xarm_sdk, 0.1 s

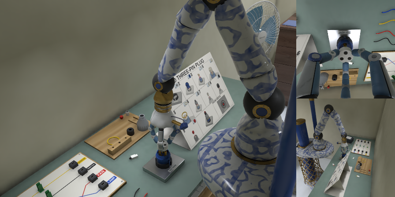R 367 100 122, 4 6 -100, 51 86 7, 35, tips 0 -26 146, 23 13 146, -21 13 146. Base. Camera -148 714 795, 58 -63 -51, -76 -64 -8
arm.set_servo_cartesian([367.4, 100.4, 122.2, 175.8, 0.1, 149.1])
arm.set_gripper_position(211)
arm.move_thumb(0.0, -26.0, 145.9)
arm.move_index(22.6, 13.2, 145.7)
arm.move_middle(-21.3, 12.6, 145.8)
base.move(0.0, 0.0, 0.0)

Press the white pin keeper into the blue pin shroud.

arm.set_servo_cartesian([367.7, 100.3, 122.3, 175.8, 0.0, 149.1])
arm.set_gripper_position(124)
arm.move_thumb(0.0, -10.4, 139.8)
arm.move_index(4.7, 2.3, 136.8)
arm.move_middle(-2.7, 1.6, 136.9)
base.move(0.1, -0.1, 0.0)
